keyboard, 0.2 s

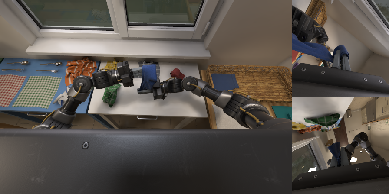R -35 588 321, -99 9 -11, 11 0 -99, 4. L 2 435 347, 98 -11 18, -17 -91 37, 4. Base. Head 0 64. Camera 1539, 0 90 43, 100 0 0

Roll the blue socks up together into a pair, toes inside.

R> a1 L> f2 k7 e1 l1
